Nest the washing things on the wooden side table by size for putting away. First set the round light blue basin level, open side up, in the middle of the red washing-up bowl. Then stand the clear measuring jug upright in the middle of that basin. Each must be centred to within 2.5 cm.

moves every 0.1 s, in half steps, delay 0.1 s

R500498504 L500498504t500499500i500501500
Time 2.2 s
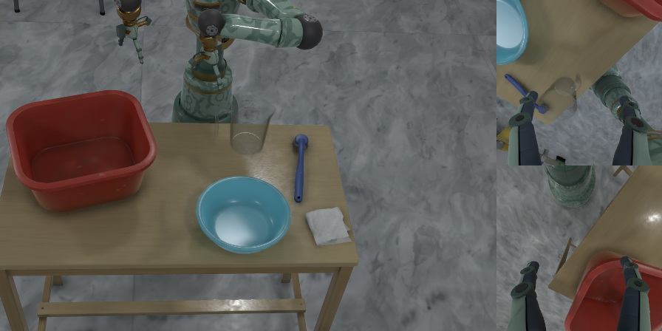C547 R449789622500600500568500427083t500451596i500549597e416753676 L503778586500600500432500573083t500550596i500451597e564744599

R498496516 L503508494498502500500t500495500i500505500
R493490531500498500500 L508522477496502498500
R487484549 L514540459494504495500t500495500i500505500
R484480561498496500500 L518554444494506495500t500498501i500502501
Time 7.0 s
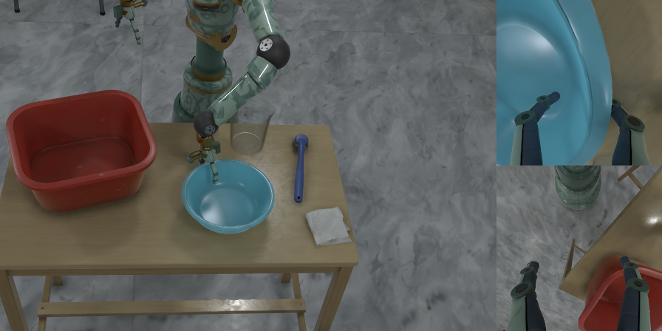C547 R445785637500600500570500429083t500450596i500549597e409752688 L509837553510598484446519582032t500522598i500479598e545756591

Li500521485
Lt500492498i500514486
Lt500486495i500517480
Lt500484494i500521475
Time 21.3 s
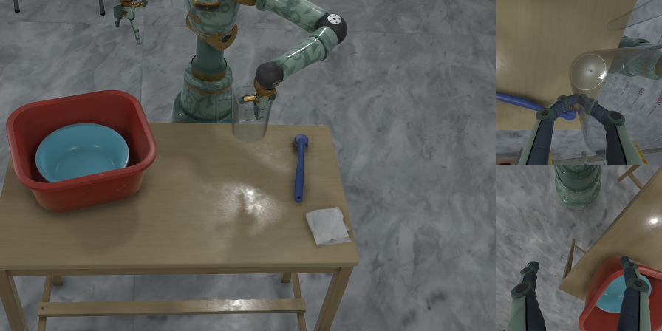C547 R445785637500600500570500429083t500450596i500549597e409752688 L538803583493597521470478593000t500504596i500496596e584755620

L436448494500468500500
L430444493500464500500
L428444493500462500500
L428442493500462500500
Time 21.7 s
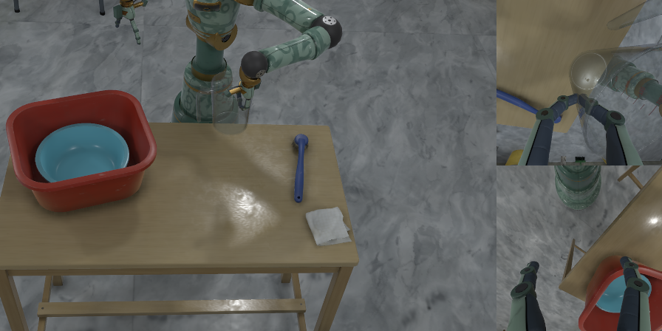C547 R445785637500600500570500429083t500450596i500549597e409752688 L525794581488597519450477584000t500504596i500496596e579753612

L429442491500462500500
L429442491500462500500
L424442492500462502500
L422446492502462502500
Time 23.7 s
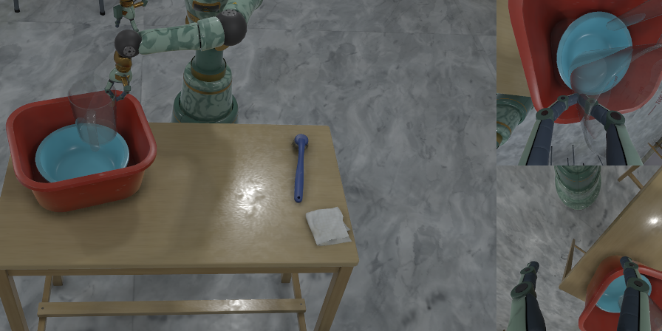C547 R445785637500600500570500429083t500450596i500549597e409752688 L444788568478597493408477467000t500504596i500496596e514740590

L458568498498466502500
L476568500498478502500
L490566501
L498554502500498500500
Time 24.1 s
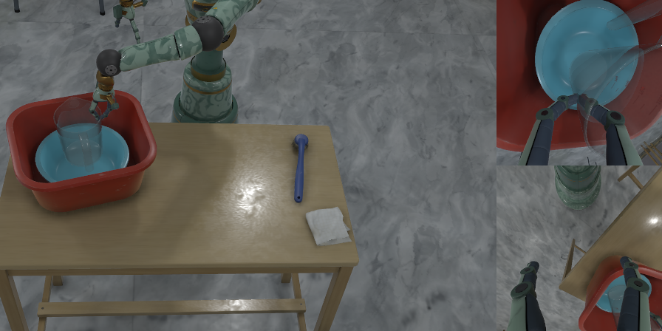C547 R445785637500600500570500429083t500450596i500549597e409752688 L434806566481597488418477447000t500504596i500496596e500750594

L502540504
L502532504
L502526504
L502514504
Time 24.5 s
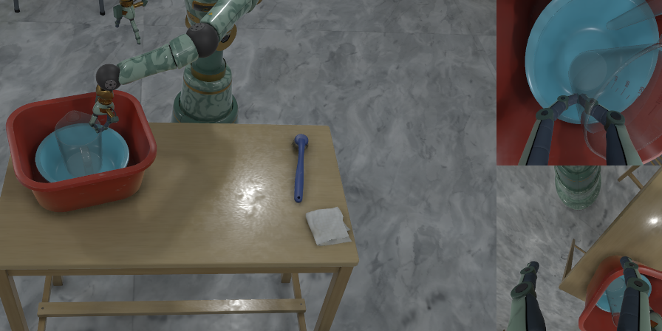C547 R445785637500600500570500429083t500450596i500549597e409752688 L434815566481597488419477446000t500504596i500496596e498755595

hold
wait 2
Lt500473474i500534463
L504496502
L506496503
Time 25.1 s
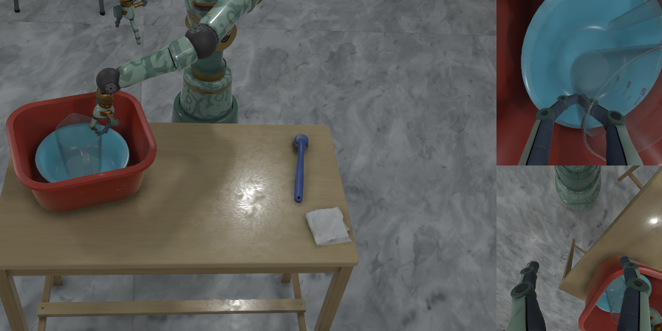C547 R445785637500600500570500429083t500450596i500549597e409752688 L434816566481597488419477447000t500503596i500496596e498755595

hold
hold
hold
L502498504t500484489i500522485
Lt500499500i500501500
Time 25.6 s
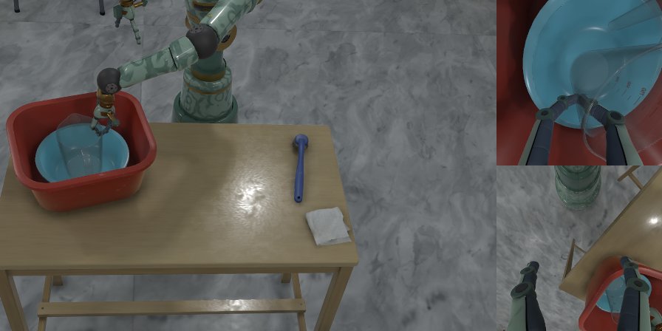C547 R445785637500600500570500429083t500450596i500549597e409752688 L434816566481597488419477447000t500504596i500496596e499755595

Lt500502500i500498500
Lt500504500i500496500
Lt500510500i500490500
Lt500523500i500476499
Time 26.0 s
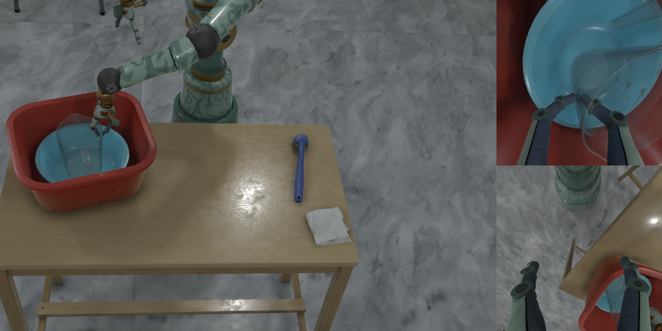C547 R445785637500600500570500429083t500450596i500549597e409752688 L434816566481597488419477447007t500509596i500491597e499755595

Lt500530500i500470500
Li500477500
hold
hold
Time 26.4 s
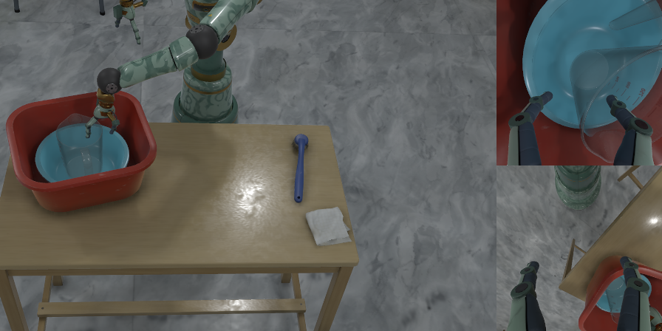C547 R445785637500600500570500429083t500450596i500549597e409752688 L434816566481597488419477447061t500537596i500464597e499755595

Lt500501500
hold
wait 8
L502486504
L502464504
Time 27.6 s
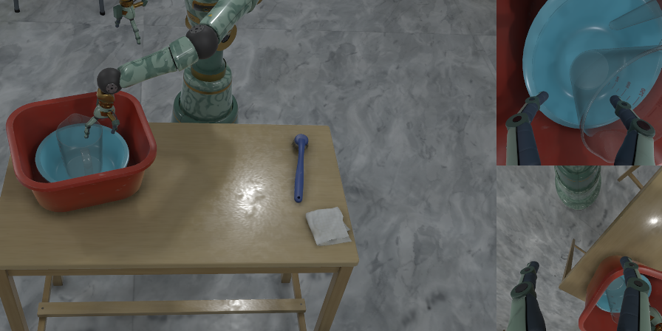C547 R445785637500600500570500429083t500450596i500549597e409752688 L434816566481597488419477447066t500539596i500462597e499755595

L502438502
L504418502
L513410513
L529416531
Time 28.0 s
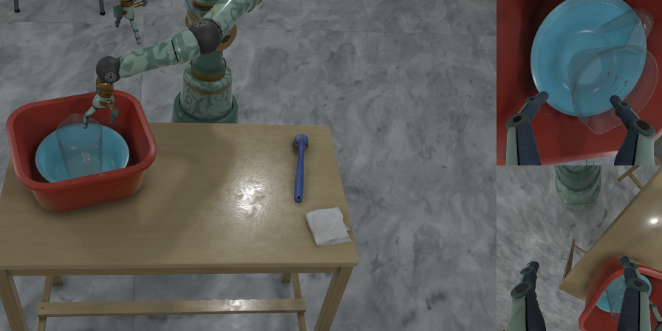C547 R445785637500600500570500429083t500450596i500549597e409752688 L434805566481597488419477447066t500539596i500462597e501749594

L549432549
L564454563
L568470565e569468491
L564476565e565478495
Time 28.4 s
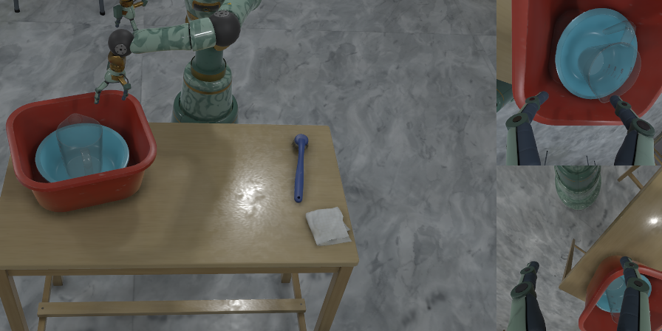C547 R445785637500600500570500429083t500450596i500549597e409752688 L445790577480597488419477446066t500539596i500462597e518738590

L553480556e553488497
L540486542e534494499
L524492525
L509496511
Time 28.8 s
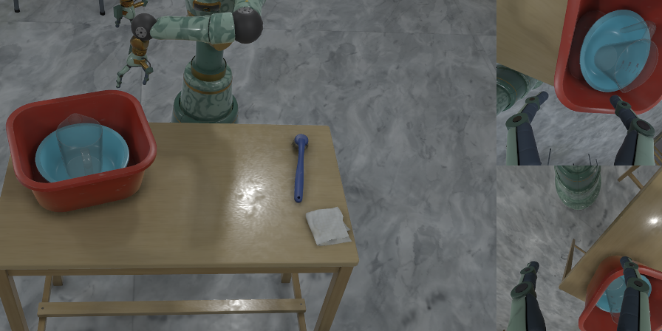C547 R445785637500600500570500429083t500450596i500549597e409752688 L455787586480597488419477446066t500539596i500462597e526736590

hold
L500498504
hold
hold
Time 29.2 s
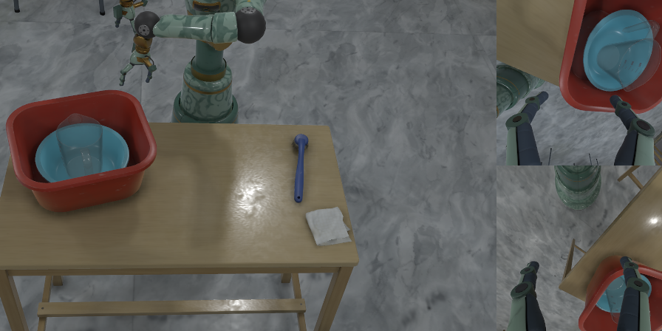C547 R445785637500600500570500429083t500450596i500549597e409752688 L456786587481597488419477446066t500539596i500462597e527736590

hold
hold
hold
hold
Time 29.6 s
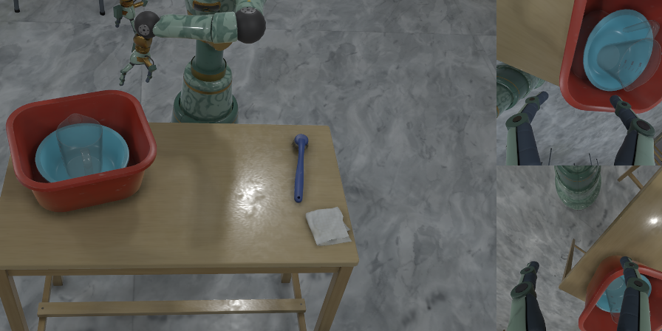C547 R445785637500600500570500429083t500450596i500549597e409752688 L456786587481597488419477447066t500539596i500462597e527736590

hold
hold
L500498504
done
